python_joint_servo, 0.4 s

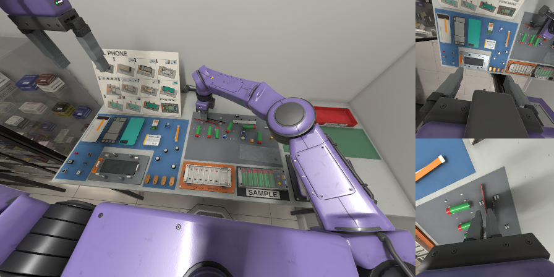R joints 99 -13 61 43 93 92 -57, 574 81 855, -1 0 -100, 98 -17 -1, 12. L joints 170 55 41 94 6 -143 84, 406 347 1198, 0 0 -100, 0 -100 0, 94. Torso joints 681. Base. Head 7 58. Camera 119 9 1382, 53 6 -85, 12 -99 0
right.servo_j([1.736, -0.226, 1.063, 0.755, 1.624, 1.598, -0.997])
right.gripper.move(0.012)
left.servo_j([2.964, 0.953, 0.717, 1.648, 0.102, -2.495, 1.472])
left.gripper.move(0.094)
torso.move(0.681)
base.move(0.000, 0.000, 0.000)
head.move(0.124, 1.011)

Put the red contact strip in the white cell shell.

right.servo_j([1.730, -0.229, 1.061, 0.750, 1.620, 1.589, -0.993])
